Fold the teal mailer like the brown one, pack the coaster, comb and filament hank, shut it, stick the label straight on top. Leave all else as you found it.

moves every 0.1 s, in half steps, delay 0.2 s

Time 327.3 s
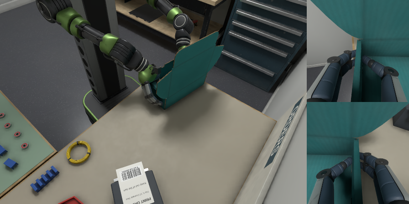C551 R512651367539562432425478437004t500480643i512503646m488499644e408594441 L558649405561557445425518436004t500517642i512494647m488497646e491594516

Rt500518493i500485492m500488493
Rt500519492i500484491
Rt500521492i500483491m500487492 L501500502
hold
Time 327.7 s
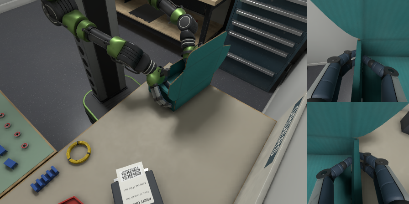C551 R519651365542562434428478434004t500480643i512503646m488499644e413594438 L563649405563557447428518433003t500517642i512495647m488498646e492594515

R500502500
hold
hold
B501497501
B502487505
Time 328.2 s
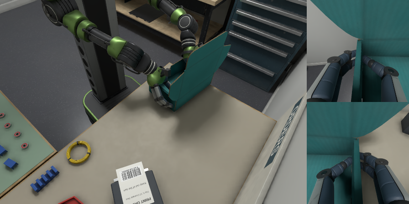C551 R519651365542562434428478434004t500480644i512503646m488499644e413594438 L564649405563557448428518433004t500517642i512495647m488498646e492594514

B505474509
B508460514
B511449518
B513441521
